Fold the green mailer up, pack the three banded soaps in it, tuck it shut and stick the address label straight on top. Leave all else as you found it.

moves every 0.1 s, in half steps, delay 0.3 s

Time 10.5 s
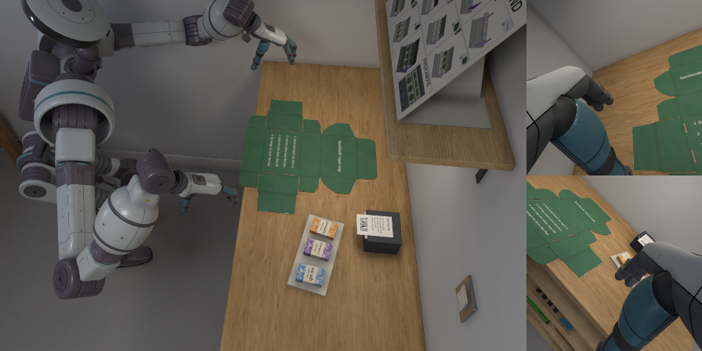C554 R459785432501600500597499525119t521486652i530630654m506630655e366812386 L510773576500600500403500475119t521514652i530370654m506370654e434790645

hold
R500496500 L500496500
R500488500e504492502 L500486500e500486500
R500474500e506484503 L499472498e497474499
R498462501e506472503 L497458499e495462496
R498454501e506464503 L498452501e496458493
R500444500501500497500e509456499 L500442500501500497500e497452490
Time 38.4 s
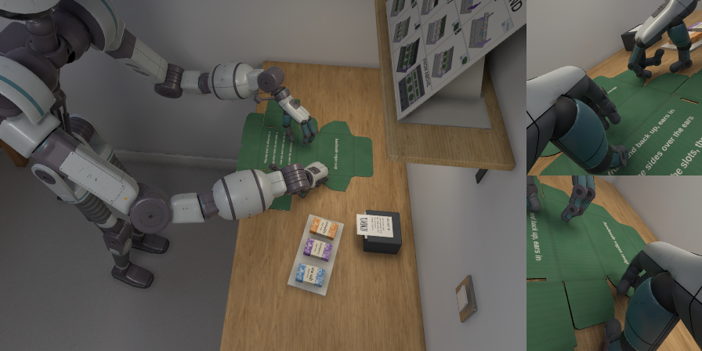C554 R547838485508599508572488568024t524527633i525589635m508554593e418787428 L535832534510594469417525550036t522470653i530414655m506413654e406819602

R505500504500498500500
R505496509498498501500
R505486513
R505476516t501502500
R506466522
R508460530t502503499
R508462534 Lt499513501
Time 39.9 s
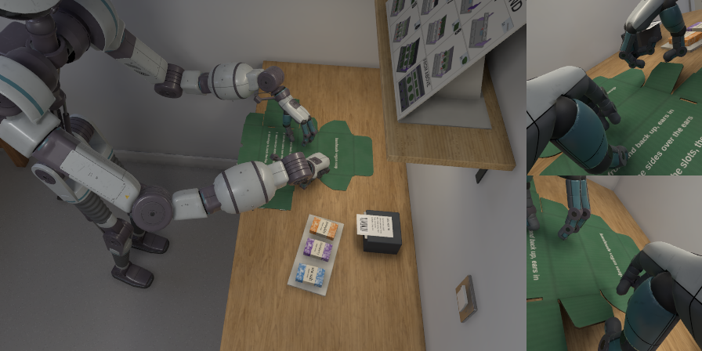C554 R547831487508599508572489569023t525528632i525589635m508554593e420785428 L535832535510594469417525550036t521470653i530414655m506413654e406819602

R506512510 Lt499512501
R506504522
R506502526t499499500
R506492531 L499528498
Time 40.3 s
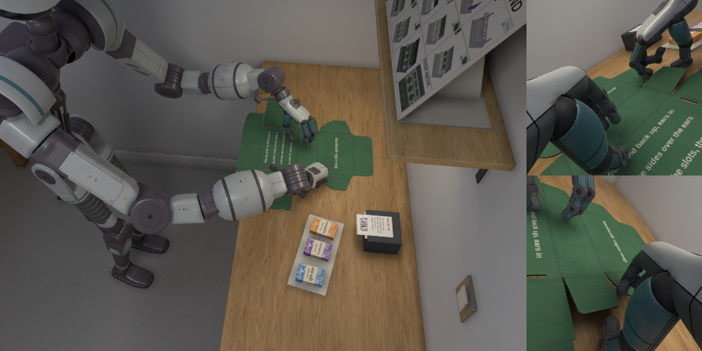C554 R547838484508599508572489569023t526528633i525589635m508554593e418787428 L535832534510594469417525550037t521471653i530414655m506413654e407819602

R506476531 Lt499511501
R508464537 L499528498
R509462543 Lt499510502
R509470555 Lt500510502
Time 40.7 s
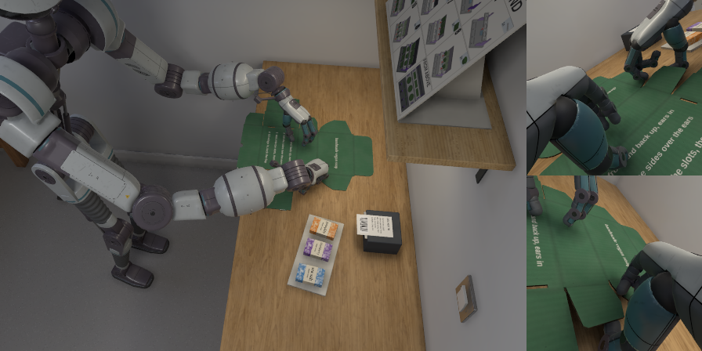C554 R547837489508599508572489569024t524527633i525589635m508554593e419787431 L535832534510594469417525550037t521471653i530414655m506413654e407819602

R510480561
R511498563 Lt500510502
R510510566e517492537
R509526559 Lt500510502
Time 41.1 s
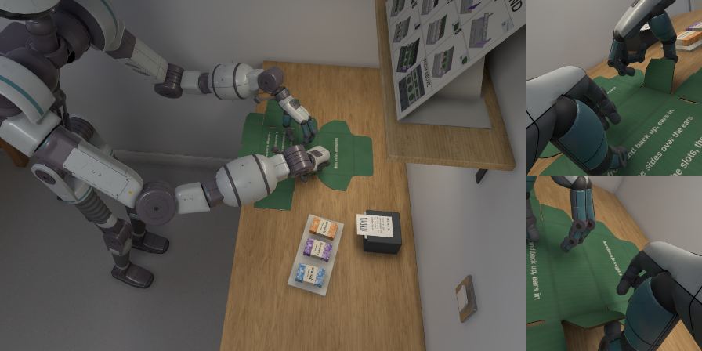C554 R548829498508599508572489569024t524527634i525589635m508554593e422785434 L535832534510594469417525550037t521471653i530414655m506413654e407819602

R510538550t501501499
R508544537
R507534524e504500514
R504510507499498498500e505490488
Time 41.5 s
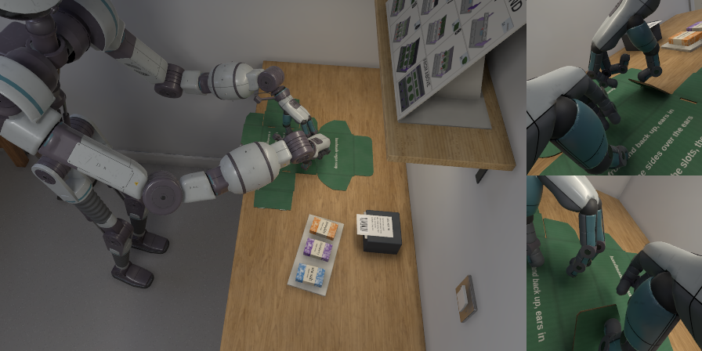C554 R550830511508599508572489569024t524527634i525589635m508554593e425783442 L535832535510594469417525550036t521470653i530414655m506413654e407819602

R501486490497496495500e503486470
R495458475496490493500e496488454
R485438462494486490500t500499501e491490441 Lt499510501
R470428457490482487500e482496425
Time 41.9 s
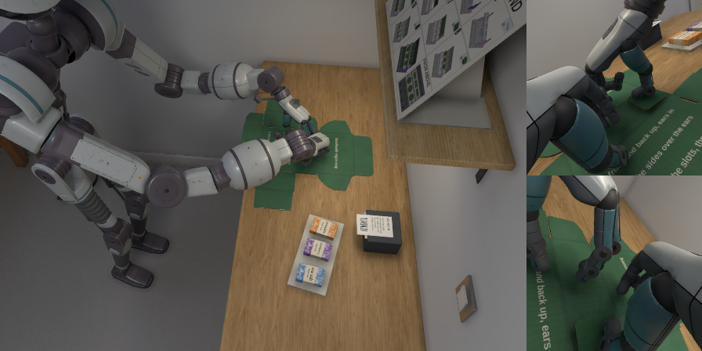C554 R550835516508599507571489569023t524528633i525589635m508554593e427782446 L535832535510594469417525550035t522469653i530414655m506413654e407819602

R453426455489480485500
R432450466490478487500
R412478484490478487500 Lt499510501
R398506504488480488500e437544444
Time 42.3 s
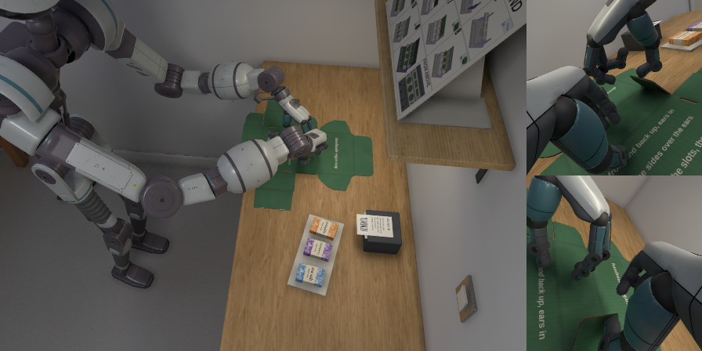C554 R547823509516599503564487576024t524527633i525589635m508554593e425780433 L535832535510594469417525550036t522470653i530414655m506413654e407819602

R390518513488480488500e432550454
R387524517490480487500
R388526514490478487500
R386528515488478488500
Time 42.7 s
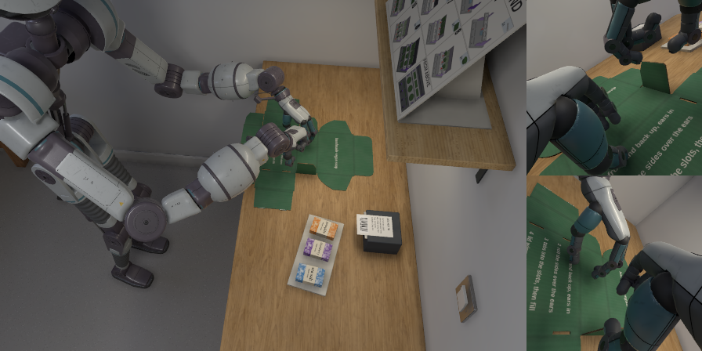C554 R530816505527596498551488585024t524527633i525589635m508554593e414786418 L535832534510594469417525550036t521470653i530414655m506413654e407819602

R386526515488480488500
R386526515489480485500 Lt499509502
R386528515489478485500
R392534521487478486500
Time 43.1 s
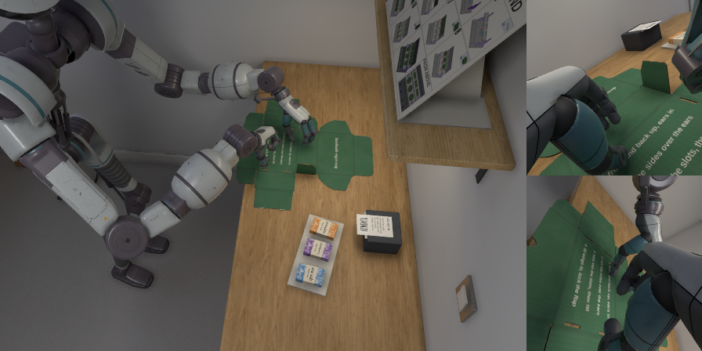C554 R510820507536593496538489592024t524527633i525589635m508554593e400794408 L535832535510594469417525550036t521470653i530414655m506413654e406819602

R399542529487480486500
R418546534489482485500
R440542532491486489500
R469528523494492494500
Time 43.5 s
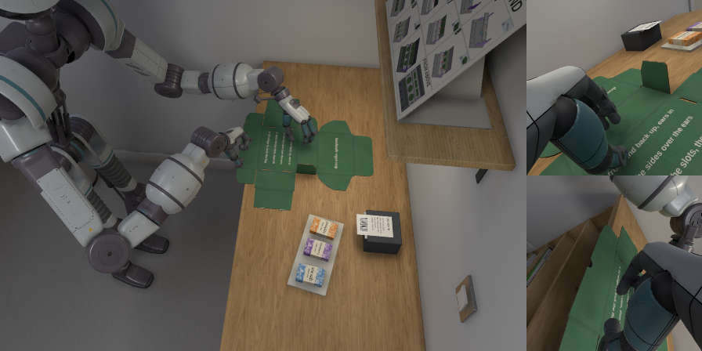C554 R483825511549587494522495597024t524527633i525589635m508554593e386799400 L535832535510594469417525550036t521470653i530414655m506413654e406819602

R490514510
hold
hold
hold
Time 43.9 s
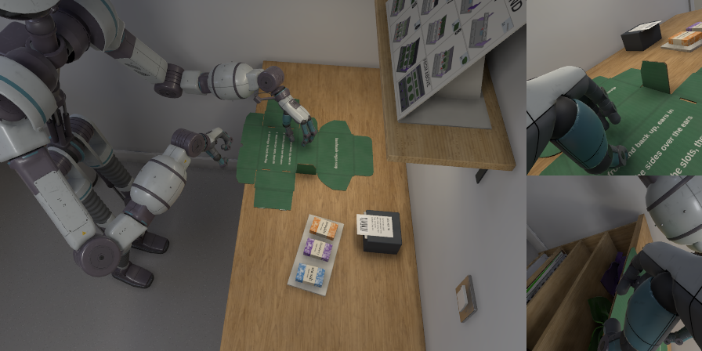C554 R470832517557582493512500599024t525527633i525589635m508554593e379804400 L535832535510594469417525550035t521470653i530414655m506413654e406819602

R504504500500500500500
R506510499 Lt500509501
R511532498500498500500
R517554497
R526556497
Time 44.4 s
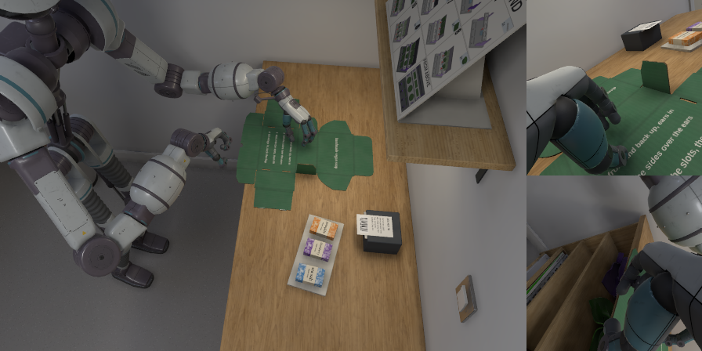C554 R470833517557582493512500599024t525527633i525589635m508554593e379804400 L535832535510594469417525550036t521470653i530414655m506413654e406819602

R535542496
R543520494
R544504495
R536486495
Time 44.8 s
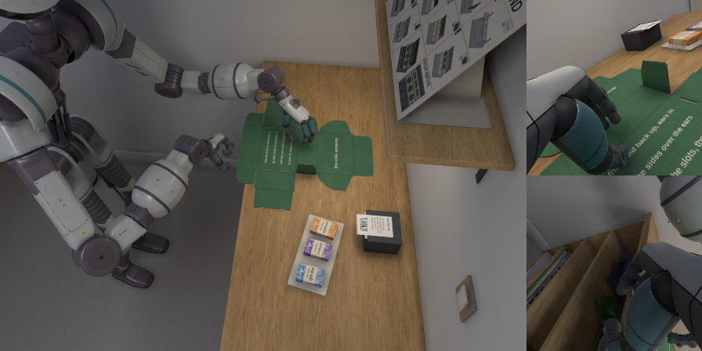C554 R472841517557582494511500599024t525527633i525589635m508554593e377805401 L535832535510594469417525550036t521470653i530414655m506413654e406819602

R526472497499500503500
R527456498501500506500
R534450499502500511500t499501500 Lt500511502
R545448497501502518500t498501500 L499530498t501512502
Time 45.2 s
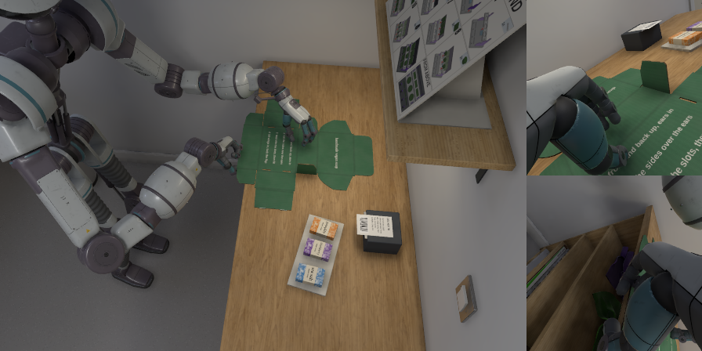C554 R479843516557582494511500599024t525527634i525588635m508554593e382803402 L535832535510594469417525550035t521469653i530414655m506413654e406819602

R555452496501502522500i498502501
R564462495502502527500t498501499i498503501 Lt502515502
R570472494502502527500
R575482493502502524500 Lt502516502
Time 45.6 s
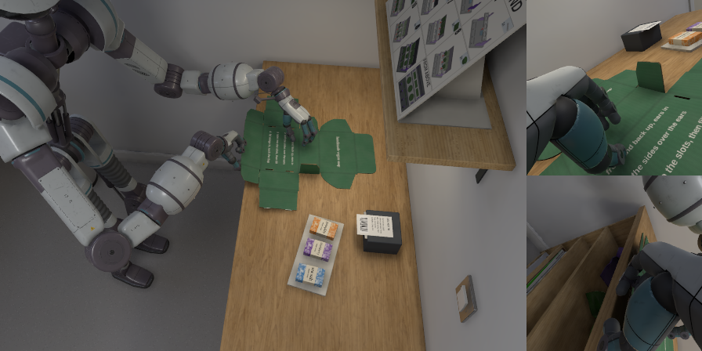C554 R484833515552585495510500600024t525527634i526588635m508554593e390797402 L535832534510594469418526551032t520466652i530414655m506413654e406819602

R574498492503502521500 L499530498t502517503
R567512491501502518500t499500500m500500499
R558520492500502512500 Lt502518503
R544522493500502507500t501500500 L500530496t502519503
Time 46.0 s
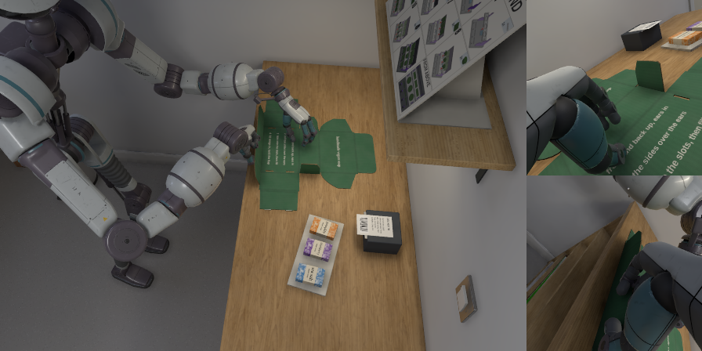C554 R496826514537593496510500600024t524527633i525589635m508554593e403789406 L535833535510594469418526550032t521466652i530414655m506413654e406819602

R529514495500502504500 Lt502520502
R513498495502506503500i499500500 Lt502521502
R501480495508510502500i499499500 L497528495
R491460492516518504500 Lt502521503
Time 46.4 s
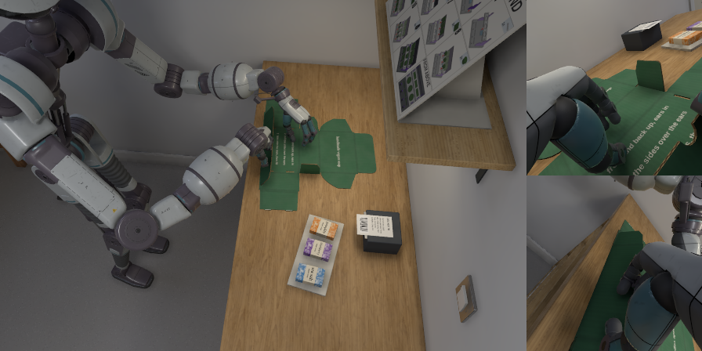C554 R506828513528596498510499599024t523528633i525591635m508554593e410786412 L535833535510594469418526550032t522466652i530414655m506413654e406819602

R483450482522526506500 Lt502521503
R475452468526528506500 Lt502522503
R467464455529528506500
R463472445529528506500i500499500
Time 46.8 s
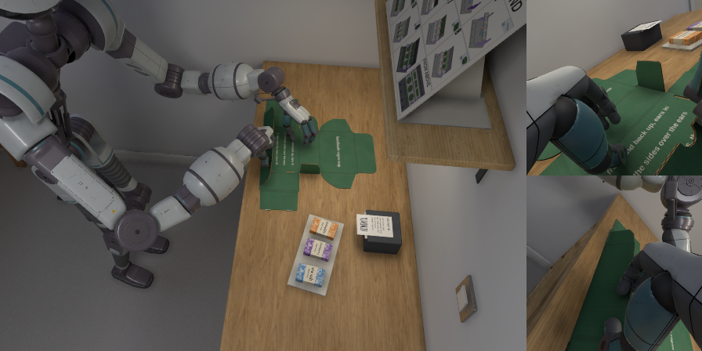C554 R507825513527596500515496599024t524527633i525590635m508554592e408787410 L535833535510594469418526551033t521467652i530414655m506413654e406819602

R463472440527530507500 Lt503523502
R461476442527530507500 L496530498
R460478443529528506500
R455486443529528506500 Lt503523502
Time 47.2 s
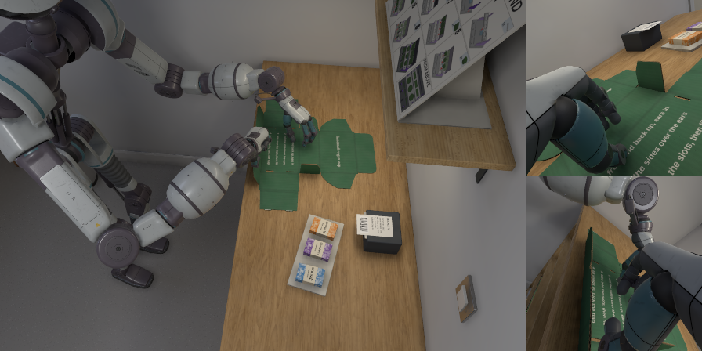C554 R500815504524596515537476590024t524528633i525590635m508554592e395792400 L535832534510594469418526551033t521467653i530414655m506413654e406819602

R454492441527528507500 Lt503524501
R453498444527526507500
R459498454524524505500
R475500473514514504500 Lt503524502
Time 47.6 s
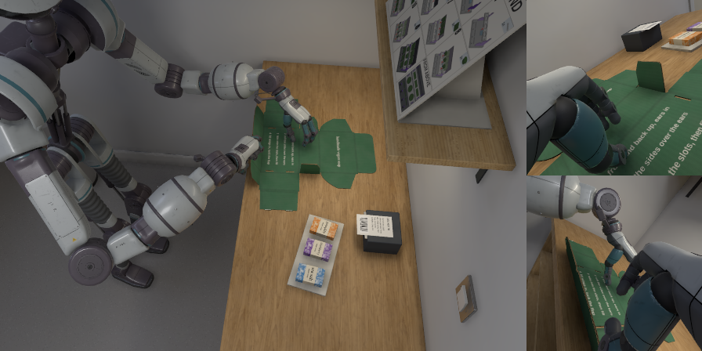C554 R491810493524592529555462574023t524528633i525589635m508554592e377797391 L536832535510594468418526551034t521468653i530414655m506413654e407819602

hold
Rm500500501
hold
hold
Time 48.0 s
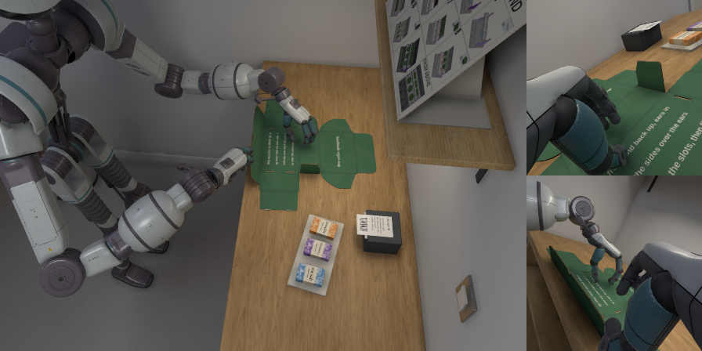C554 R483809483527588539567454558023t524528633i525589635m508554592e360800385 L535833534511594469418526551034t521469652i530414655m506413654e407819602

hold
R503504501 Lt502524503
R503506501 Lt501524503
hold
hold
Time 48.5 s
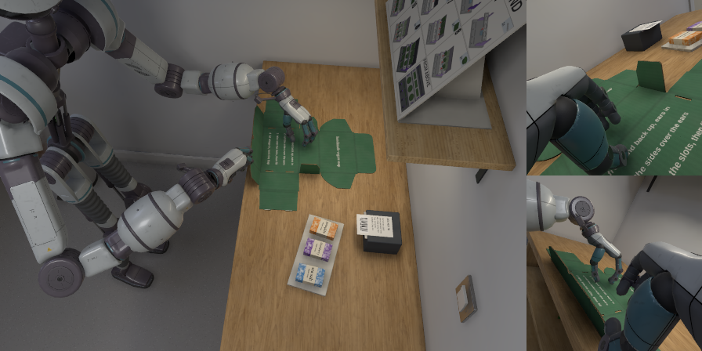C554 R483809483526588540568454558023t524528633i525589635m508554593e360800385 L536833535510594469418526551035t522469652i530414655m506413654e407819602

hold
Rt500499501i500501501 Lt501524502
Rt500496506i499506507m500500506
Rt500485516i500519517m499504526 Lt500524501
Rt500473519i502532517m497532551
Rt499467512i505531509m497562552
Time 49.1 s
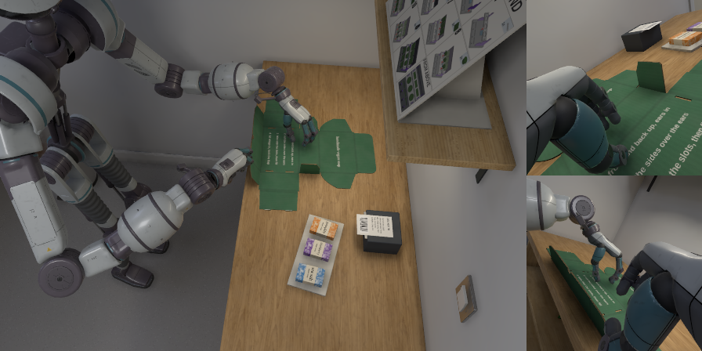C554 R483809484526588540568454558024t524527634i525590636m508554594e360800385 L536832534510594469418526551035t522469653i530414655m506413654e407819602

Rt498474503i505516502m499569531
Rt497486499i504507499m500538509 Lt500524502
Rm501520500 L495530499
Lt499524502
